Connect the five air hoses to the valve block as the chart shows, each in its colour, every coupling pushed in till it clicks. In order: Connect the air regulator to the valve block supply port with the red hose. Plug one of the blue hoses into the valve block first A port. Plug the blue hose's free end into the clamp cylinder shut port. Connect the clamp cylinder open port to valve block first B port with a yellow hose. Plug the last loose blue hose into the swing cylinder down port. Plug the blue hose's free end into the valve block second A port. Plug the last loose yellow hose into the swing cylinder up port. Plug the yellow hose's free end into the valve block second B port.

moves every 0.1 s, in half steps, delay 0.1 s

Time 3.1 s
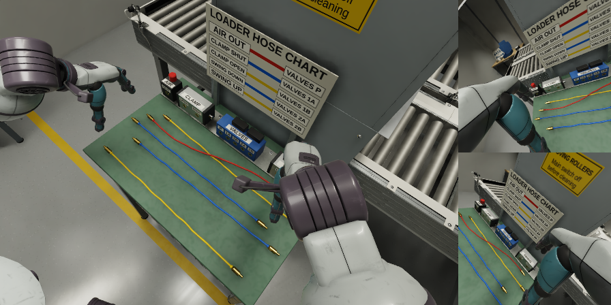C561 R537637309500600501536500593119t521487652i530630654m506630655e556611175 L430650370500600500465500406119t521514652i530370654m506370654e328662360

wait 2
R500502500 L500502500
Re502494499 Le496498498
Re503490498 Le495494496
Re503486498 Le492490496
Re503486498 Le491492494
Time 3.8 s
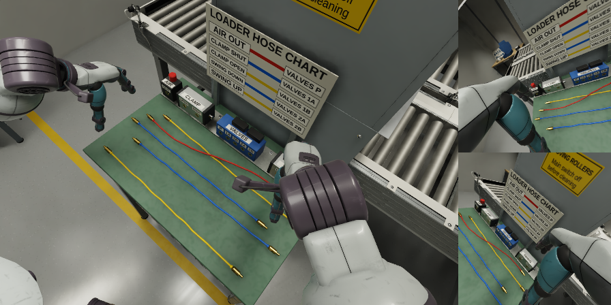C561 R537637309500600501536500593119t521487652i530630654m506630655e556610175 L430650370500600500465500406119t521514652i530370654m506370654e327661360

Re503484498 Le491490494
R501502502e505482497 L501504502e488488493
Re505480497 Le487486492
R500502500e505478497 Le487486492
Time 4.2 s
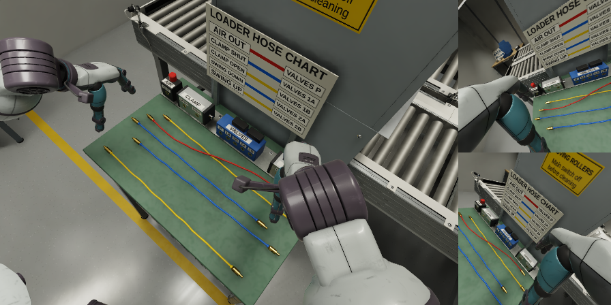C561 R537637309500600501536500593119t521487652i530630654m506630655e557607174 L430651370500600500465500406119t521514652i530370654m506370654e325659358

Re505476497 Le487484492
Re505474497 Le486482490
Re505472497 Le484482491
Re505472497 Le484482491
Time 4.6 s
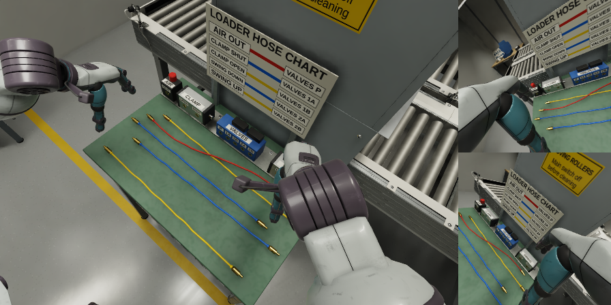C561 R537637309500600500536500593119t521487652i530630654m506630655e558601173 L430651370500600500465500406119t521514652i530370654m506370654e323655357

Re505472497 Le486480490
Re506472498 Le486480490
Re504470499 Le485478488
Re504468499 Le485478488
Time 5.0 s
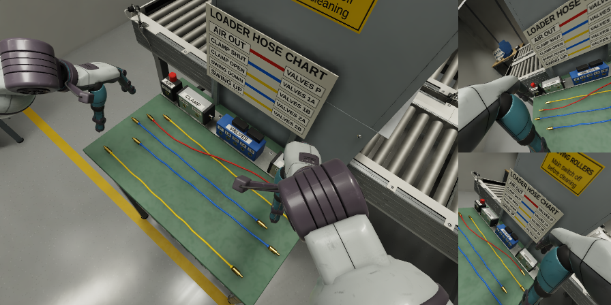C561 R537637309500600500536500593119t521487652i530630654m506630655e559595173 L430651370500600500465500406119t521514652i530370654m506370654e320651354

Re504468499 Le485476488
Re504466499 Le484476487
R500500500e502466499 Le485476488
Re502468499 Le487478487
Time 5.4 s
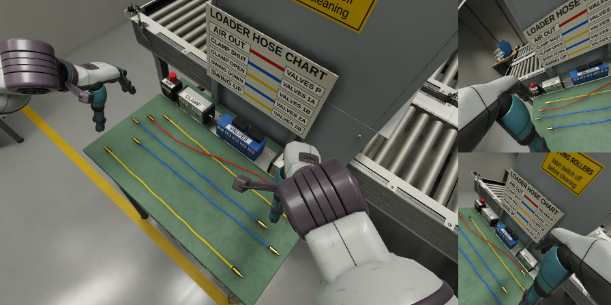C561 R537637309500600500536500593119t521487652i530630654m506630655e560588172 L430651370500600500465500406119t521514652i530370654m506370654e317645352

Re503470501 L499500498e488480489
R500496500e502472499 Le489478488
Re500474500 Le491482489
R500498500e500478500 L500498500e492484491
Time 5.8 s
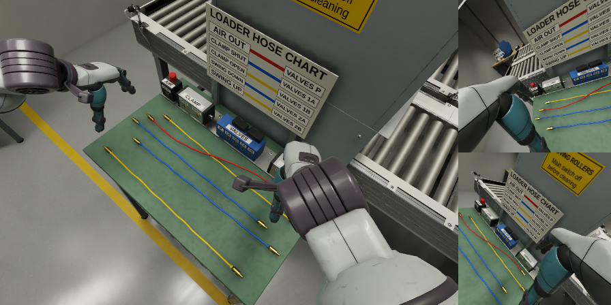C561 R537637309500600500535500594119t521487652i530630654m506630655e560581172 L430651370500600500465500406119t521514652i530370654m506370654e314640349

Re500482500 Le493486493
hold
R500496500e499488498 Le497492495
hold
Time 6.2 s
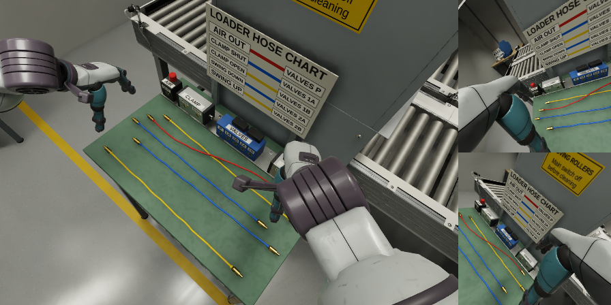C561 R537637309500600500535500594119t521487652i530630654m506630655e560577172 L430651369500600500465500406119t521514652i530370654m506370654e313638348

R500496500
hold
hold
hold
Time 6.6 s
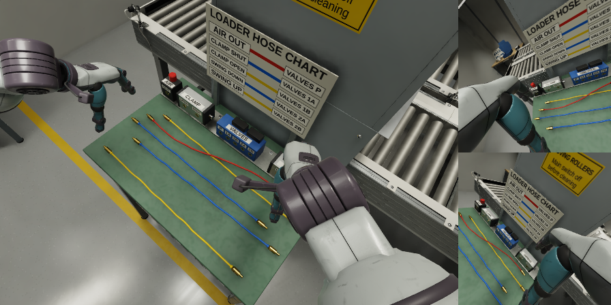C561 R537637309500600500535500594119t521487652i530630654m506630655e560576172 L430651369500600500465500406119t521514652i530370654m506370654e312637347

hold
B500501498
L500498500 B499505493
B498512484
B497519476
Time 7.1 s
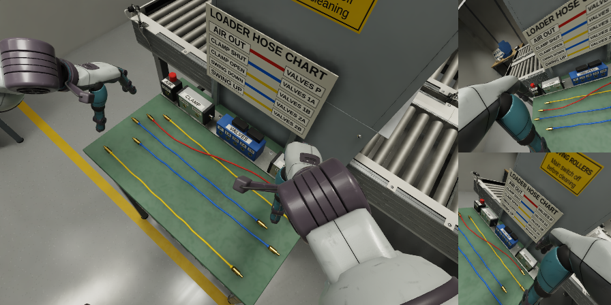C561 R537637308500600500536500593119t521487652i530630654m506630655e559576171 L431651369500600500464500407119t521514652i530370654m506370654e313637348

B496524468
B495529462
B495532458
B495534455
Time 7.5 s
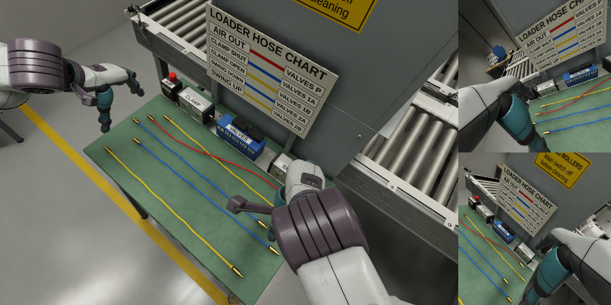C561 R536637297500600501545500590119t521487652i530630654m506630655e546576159 L436650368500600500456500410119t521514652i530370654m506370654e317637358

B495535454
B495534455
B496532458
B496529462
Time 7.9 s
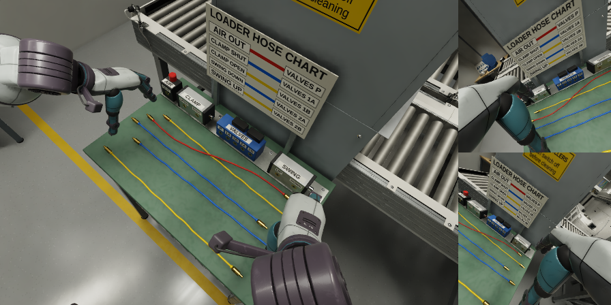C561 R533637281500600501556499583119t521487652i530630654m506630655e524576142 L443650365500600500444500417119t521514652i530370654m506370654e324637371

B496524467
B497518475
B498512483
B499506492
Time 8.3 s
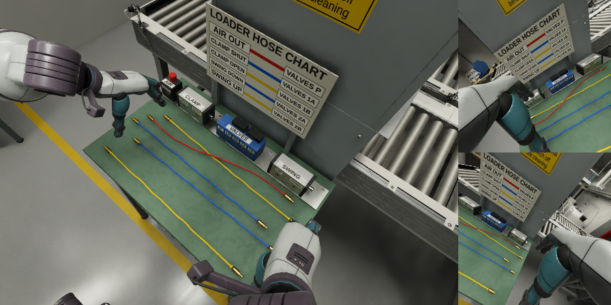C561 R529637269500600501564499576119t521487652i530630654m506630655e506576132 L448650362500600500436500423119t521514652i530370654m506370654e331637380

hold
hold
hold
hold
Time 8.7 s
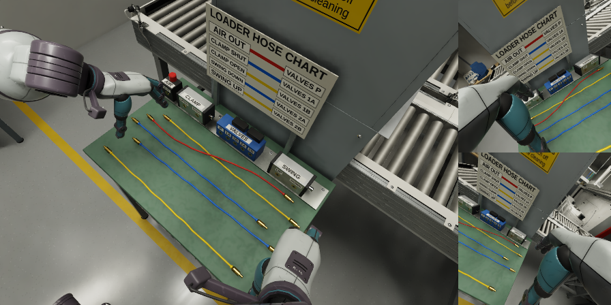C561 R529637268500600501565500576119t521487652i530630654m506630655e504576131 L449650362500600500435500424119t521514652i530370654m506370654e332637381

hold
hold
hold
hold
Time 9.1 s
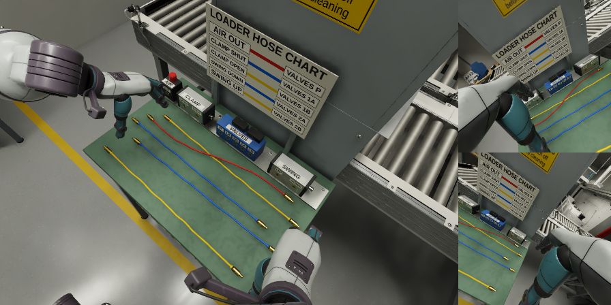C561 R529637268500600500565500576119t521487652i530630654m506630655e504576131 L449650362500600500435500424119t521514652i530370654m506370654e332637381

E504500
E520502
E542504
E555505
E548504
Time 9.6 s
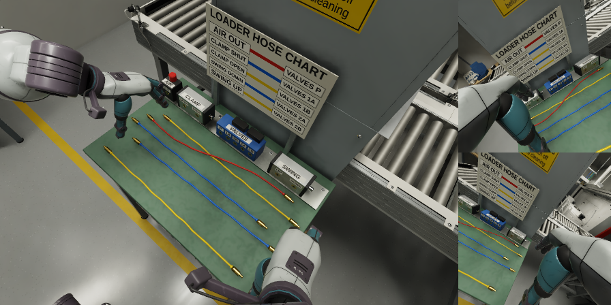C561 R529637268500600500565500576119t521487652i530630654m506630655e504576131 L449650362500600500435500424119t521514652i530370654m506370654e332637381

hold
hold
hold
hold
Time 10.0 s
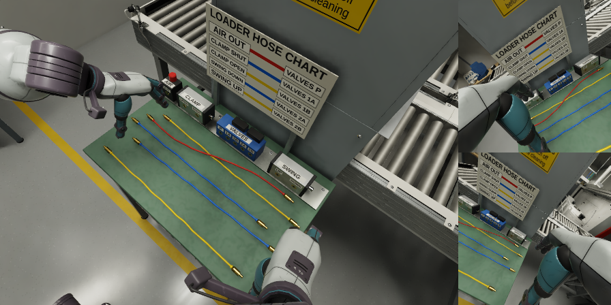C561 R529637268500600500565500576119t521487652i530630654m506630655e504576131 L449650362500600500435500424119t521514652i530370654m506370654e332637381

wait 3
Li499500500m500502500
Li497500500m500524498
Li494500500m500554482
Li493500499m502566454
Lm503547449
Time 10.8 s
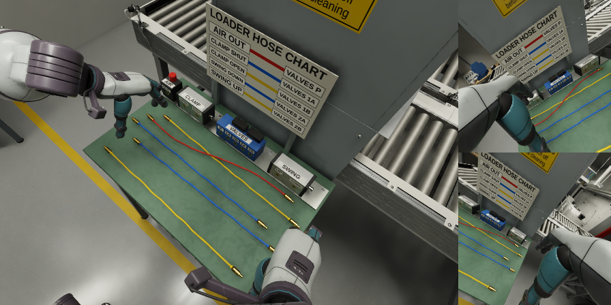C561 R529637268500600500565500576119t521487652i530630654m506630655e504576131 L449650362500600500435500424109t521514652i527370653m506398651e332637381

Lm502520464
hold
Lm500502492
Lm500501494
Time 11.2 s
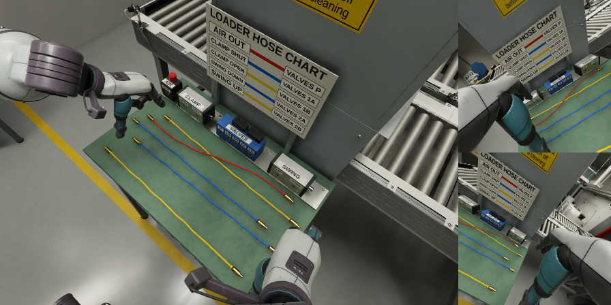C561 R529637268500600500565500576119t521487652i530630654m506630655e504576131 L449650362500600500435500424084t521514652i522374654m508445600e332637381

Ri499500500m500498500
Ri497500500m500476498
Ri494500500m501446482
Ri493500499m502434454
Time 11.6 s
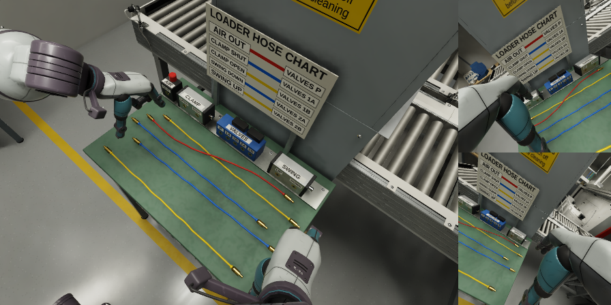C561 R529637268500600500565500576119t521486652i529630654m506623654e504576131 L449650362500600500435500424083t521514652i522374654m508446593e332637381

Rm502452449
Rm502480464
hold
Rm500498492
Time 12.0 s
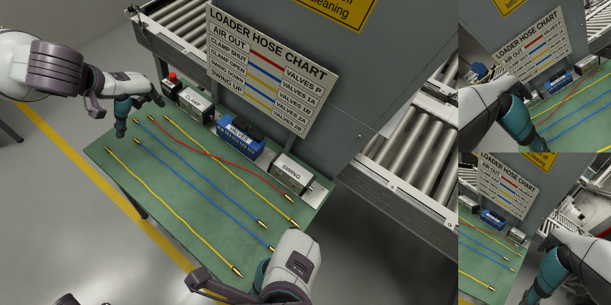C561 R529637268500600500566500576085t521486652i522626654m508557606e504576131 L449650362500600500435500424083t521514652i522374654m508446593e332637381

Rm500499494
hold
R503502497
R505504493500502500500
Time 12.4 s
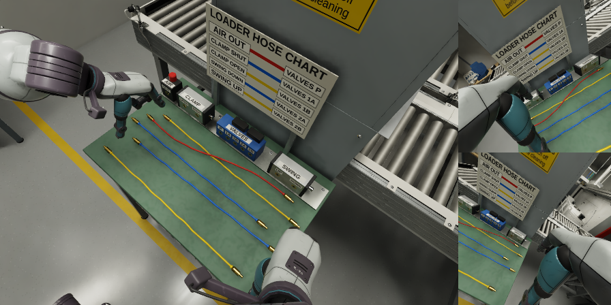C561 R529637268500600500565500576083t521486652i522626654m508554594e504576131 L449650362500600500435500424083t521514652i522374654m508446593e332637381

R507506489
R510510484500504500500
R513512481503506500500
R513514478503506500500e499530480
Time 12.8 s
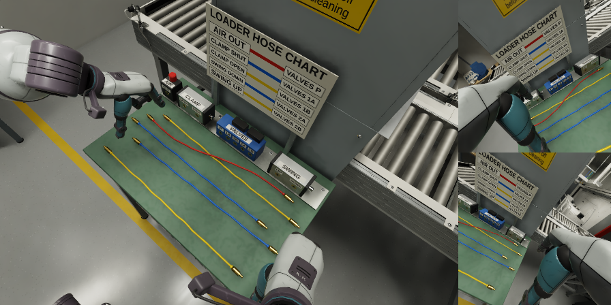C561 R531638265500600501567500574083t521486652i522626654m508554593e504579129 L449650362500600500435500424083t521514652i522374654m508446593e332637381

R515520477501506502500
R515522477500506500500
R513526478501506502500
R512530480503506500500
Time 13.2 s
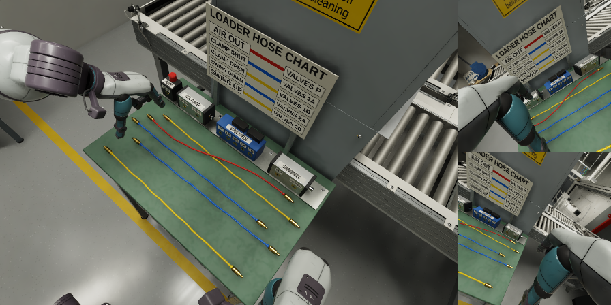C561 R533641261499600502570499572083t521486652i522626654m508554593e504587124 L449650361500600500435500424083t521514652i522374654m508446593e332637381

R510534481503506500500
R507536484501504502500
R502538490501504502500e508562491
R499540498501504502500e512568495
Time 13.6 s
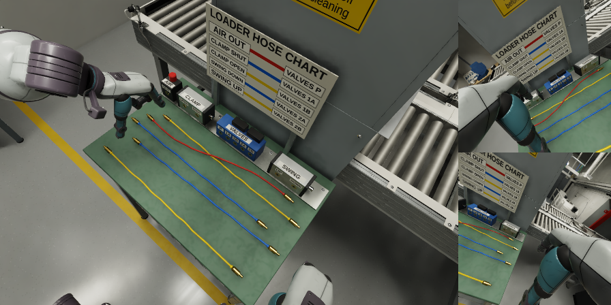C561 R536649256498600505573498568083t521486652i522626654m508554593e505601120 L449650361500600500435500424083t521514652i522374654m508446593e332637381

R495542504501502502500e514570504
R491542511501502502500e516574510
R487542519504500502500e517580514 Le503504500
R482540525e520578520
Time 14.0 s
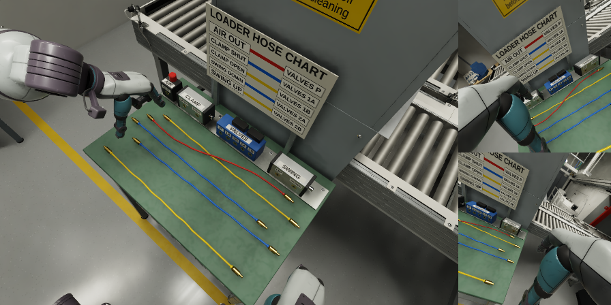C561 R535658257497600507575498566083t521486652i522625654m508554593e508616121 L449650362500600500435500424083t521514652i522374654m508446593e332637381

R475536539504496499500e523584530
R469540544503494500500e525584542
R468532548502494499500e525572545
R466522552503494497500e524562553
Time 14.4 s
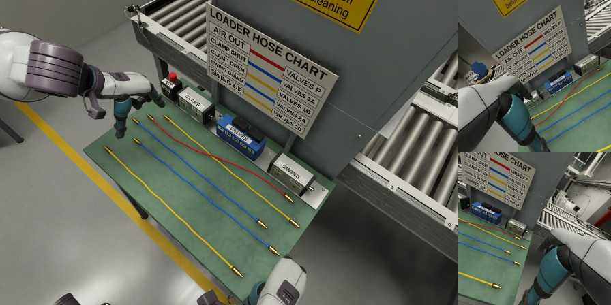C561 R530667264496599509573497568083t521486652i522625654m508554593e513633127 L449650361500600500435500424083t521514652i522374654m508446593e332637381

R461520556502492496500e526554559
R460516558503492495500e523550559
R457510557503492495500e523544564
R455506559503492495500e523534564
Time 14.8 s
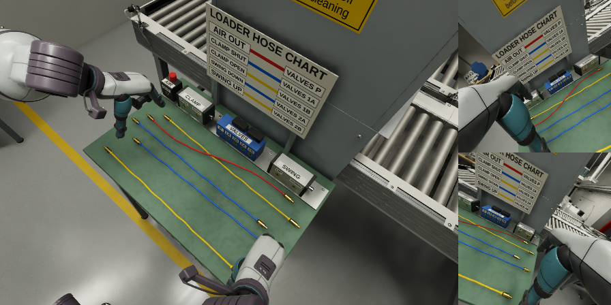C561 R522671276498599511569493572083t521486652i522625654m508554593e518645139 L449650362500600500435500424083t521514652i522374654m508446593e332637381

R454502557502490493500e523526564
R454498554502490493500e520522567
R456496550504490492500e516518562
R458494546504492492500e515514558
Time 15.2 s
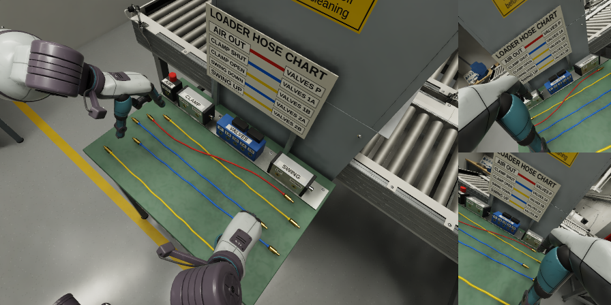C561 R514672287501599512565490576083t521486652i522625654m508554593e523652154 L449650362500600500435500424083t521514652i522374654m508446593e332637381

R460492542502492493500e515508555
R464492538502492493500e513504552
R467492533502494493500e510502546
R471492527503494495500e507500539
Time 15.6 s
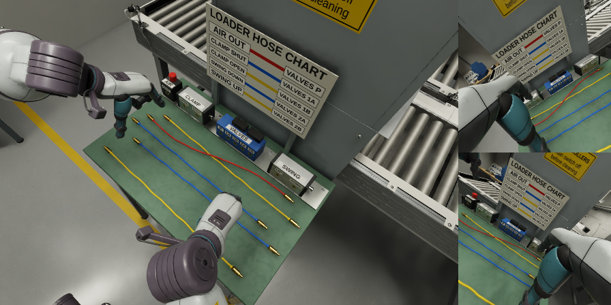C561 R504670298507599515558484580083t521486652i522625654m508554593e526654166 L449650362500600500435500424083t521514652i522374654m508446593e332637381

R475492523502494496500e506500532
R479496518502496496500e505500527
R485496513e504498520
R491498508502498499500
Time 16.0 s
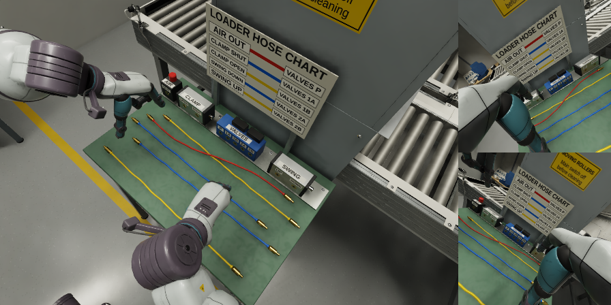C561 R499668304510598516555481581083t521486652i522625654m508554593e528654174 L449650362500600500435500424083t521514652i522374654m508446593e332637381

hold
R498500501
hold
hold
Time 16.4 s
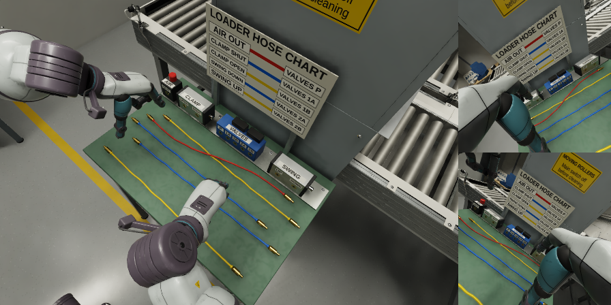C561 R497668305511598517554480582083t521486652i522625654m508554593e528654176 L449650361500600500435500424083t521514652i522374654m508446593e332637381

hold
R515496518t500503501i499496501 L489496530t500497501i499504501
R532492538t500506501i499493500 L478490561t500494501i500507500
R544490555t500510501i500491500 L469486587498502501500t500490501i500509500
R550490565t500511500i500491499 L465488601498504501500t500489500i500509499e439490496
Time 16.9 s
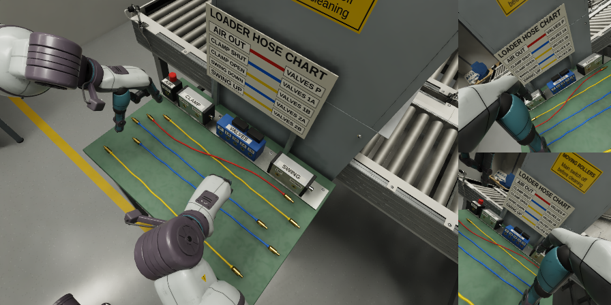C561 R501667309511598517554480582078t522489653i521621655m508554593e528654179 L447649368500600500435500424078t522511653i521379655m508446593e328637381

R555494568499500498500t500510500i500491500 L464496603t500490500i500509500
R557502567t500510500i500490500e503500547 L465508601499502498500t500490500i500510500
R556516566t500510500i500490495 L468534592499504498500t500490500i500510495
R553530563t500510499i501490489 L472556584500504500500t500490499i501510489
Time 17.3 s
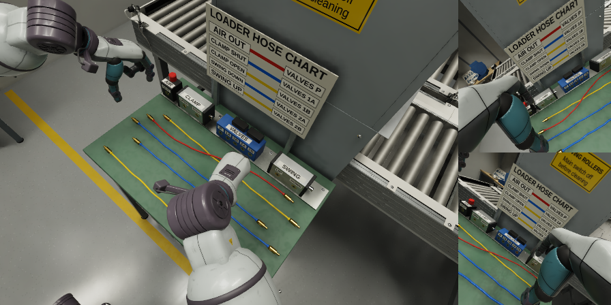C561 R513666323511598516554481582059t522502653i521608655m508554593e529655189 L439649390499600499433498426058t522498653i522392655m508446593e316636380

R546548558t500510494i502491485 L476578568t500490494i502510485
R541562549t502511486i503491486 L481592552500502500500t502489486i503509486e461528488
R535572538t502511481i502491491 L485602541500504500500t502489481i502509491e466528487
R528578534t502507486i502491496 L489604533500504500500i501509496e474530488
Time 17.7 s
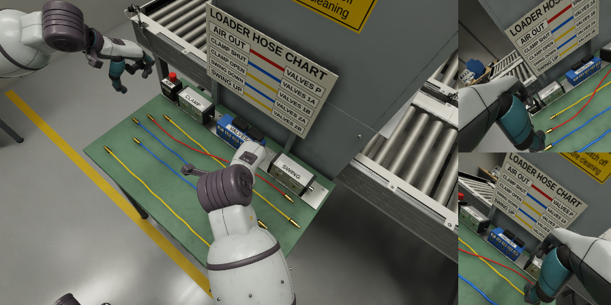C561 R523676335511598515554481582037t523517647i524594639m508554593e528659197 L434665405498600498432497427036t523483647i524407639m508446593e307642378

R525580529t500507493i501491499 L489606530t500493493i501509499
R522582526t500508498i501495500 L487606532500502500500t500492499i501505500
R519572523t500510500i501495500e491526505 L489600530t500490500i500505500
R517564520i500496500e491520505 L491590526499502498500i500504500
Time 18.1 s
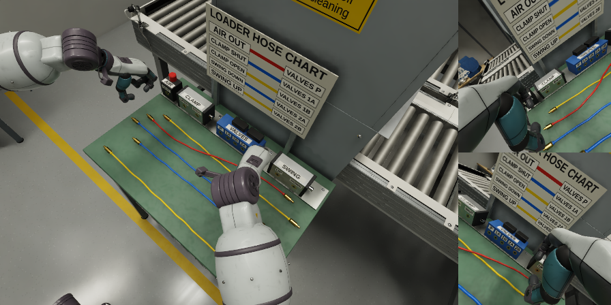C561 R528691341511598515554481582023t524526633i525584635m508554593e525667200 L432684411497600498430496429022t524474633i526416635m508446593e302649375

R514550517t500507500i500496500e491518505 L492576522t500493500
R510540512t500498499i500498499m500500499 L493560519t500502499i500502499
R506534508t500504498i501492497m500500497 L495546512t501496498i501508497m500500497
R505522506t500499500i500500501m500501500 L496528508t500501500i500501500m500499500
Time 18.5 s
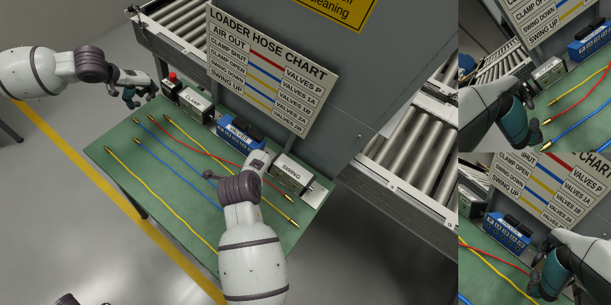C561 R532705346511598516554481582011t524535633i526579635m508554593e523670201 L429704418497600497429496430011t524465633i526421635m508446593e301654373

R503510503t500502501i500501501 L498514504t500498501m500500501
Rt500501500i500500501m500500501 Lt500499500i500500501m500500501
R500500500t501508497i501492496m500500497 Lt501492497i501507497m500500496
Rt500501500i500501500m500500501 Lt500499500i500499500m501500500
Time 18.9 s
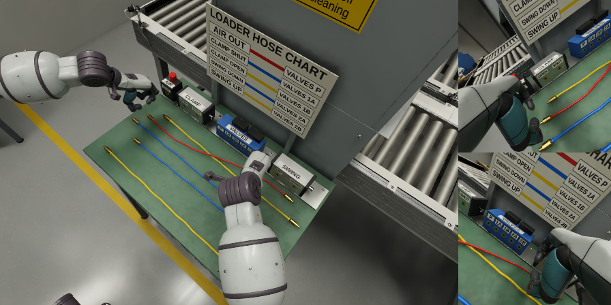C561 R533708347511598516554480582010t524536633i526578635m508555593e523672202 L429708419497600497429496430009t524464633i526423635m508446593e300656373

Rm500500501 Lm500500501
Rm500500502 Li499495502
hold
hold
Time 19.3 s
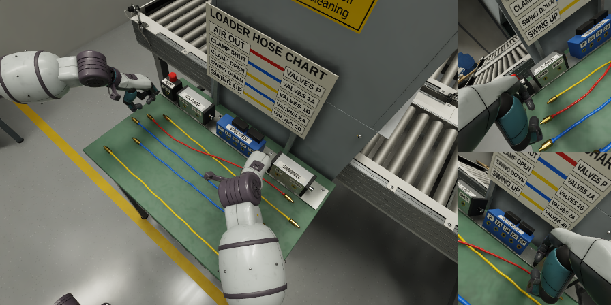C561 R533708347511598516554480582008t524538633i527578635m508554593e523672202 L429708419497600497429496430007t524462633i526422635m508446592e300656373

L514520491500498500500
L525544484500496500500
L529560481500494500500
L522558486501494502500e520522499
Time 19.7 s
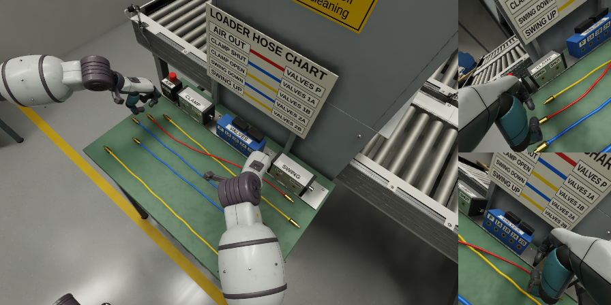C561 R533707346511598516554480582009t524538633i526578635m508554593e523672202 L431711418498600497430496429008t524463633i526422635m508446592e303658373

L515554490
L507546496
L503536497
L500526500
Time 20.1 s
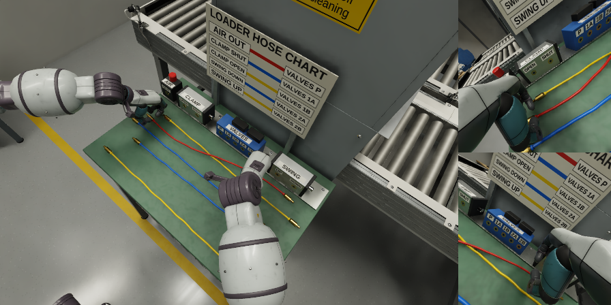C561 R533708347511598516554480582009t524538633i526578635m508554593e523672202 L435724415497600497432496427008t524463633i526422635m508446592e306663372

L500514500
hold
hold
Li500499501
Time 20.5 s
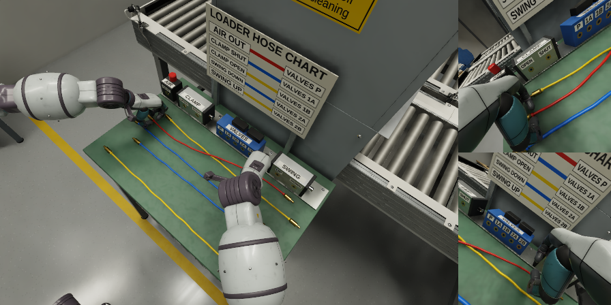C561 R533708347511598516554480582009t524538633i526578635m508554593e523672202 L435728415497600497432496427008t524463633i526422635m508446592e307665372

Lt500496500i500501501
L500502500t500493500i501504500
Lt500495500i500505500
Lt500497500i500505500
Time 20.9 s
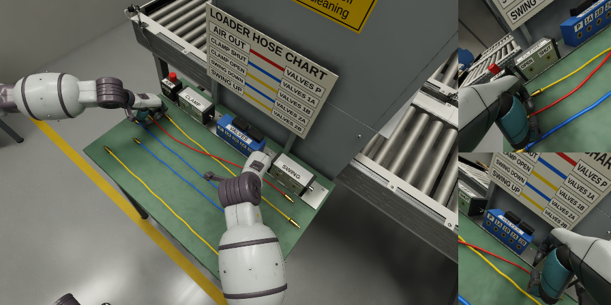C561 R533708346511598516554480582009t524538633i526578635m508554593e523672202 L435728415497600497432496427002t524458633i527424635m508446592e307665372

Lt500498500i500504500
Lt500498500i501504500
Lt500497500i501504500
Lt500496500i500504501
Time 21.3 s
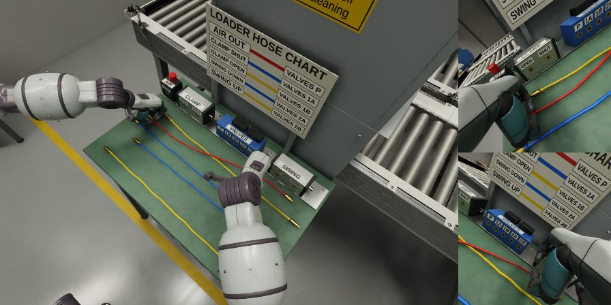C561 R533708346511598516554480582009t524538633i526578635m508554593e523672202 L435728415497600497432496427000t524455633i527429635m508446592e307665372

Lt500496500i500504501
Lt500495499i500505500
Lt500500499i501505499
Lt501492496i501507496m500500499
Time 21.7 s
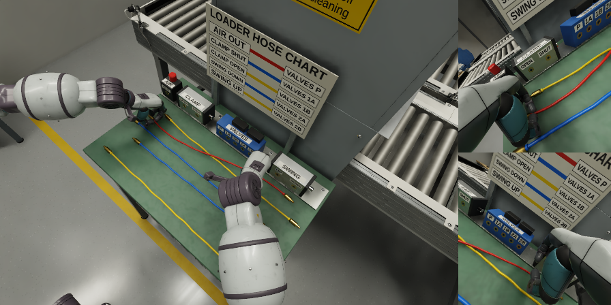C561 R533708346511598516554480582009t524538633i526578635m508554593e523672202 L436728415497600497432496427000t524454634i527432636m508446592e307665372

L499504498t502485492i503513492m500500496
Lt503479488i504517488
Lm500500496
Lt501486493i501512493m500500496
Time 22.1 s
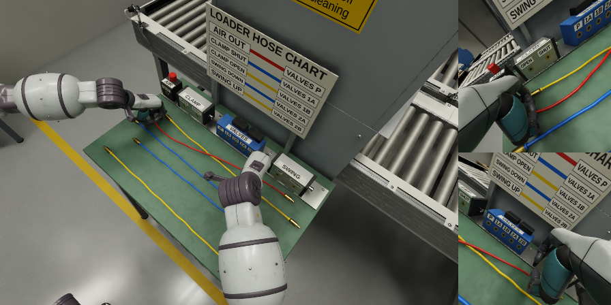C561 R533708347511598516554480582009t524538633i526578635m508554593e523672202 L435728415497600497432496427000t525450632i529436634m508446589e306665372

L500500500t501491495i501508496m500500496
Lt501494497i501506498m500500496
Lm500500496
Lm500500496
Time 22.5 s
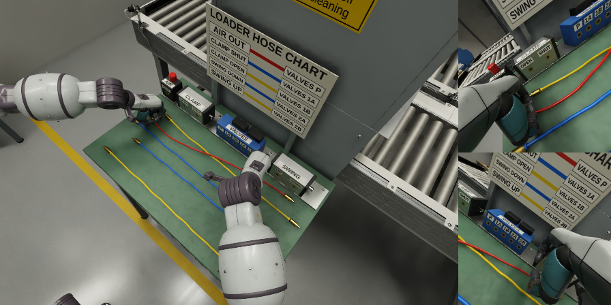C561 R533708346511598516554480582009t524538633i526578635m508554593e523672202 L435728415497600497432496427000t524450633i528435634m508446584e306665372

L498498501500498500500t501492496m500500496
L490486506500494500500m500499497
L475476514500490500500
L448478528500480500500i501507496
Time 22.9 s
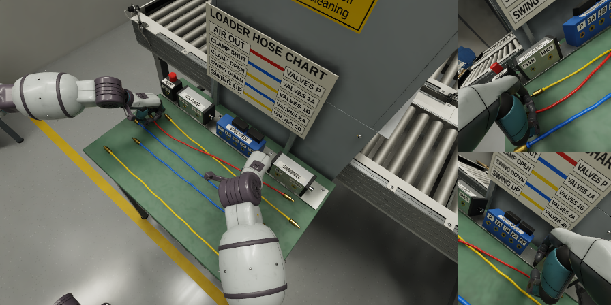C561 R533708347511598516554480582009t524538633i526578635m508554593e523672202 L434726416497600497434496425000t524450633i528435635m508445579e306664372

L427490541500472500500e452480493
L415498548500474500500t501491496i501508496e445476491
L415498548500482500500t501492496i501507496e446476488
L423500542498490501500
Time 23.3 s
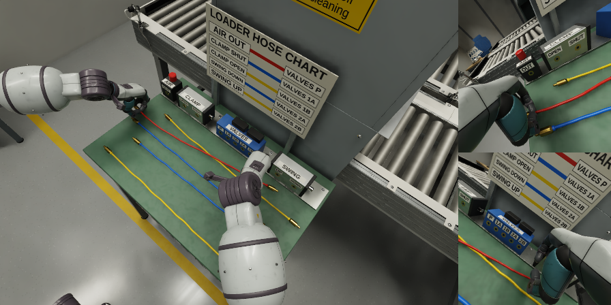C561 R533708347511598516554480582009t524538633i526578635m508554593e523672202 L418724424498600497449496414000t524450633i528435635m508445579e296660370

L436498536
L452500527
L466500518
L484500509
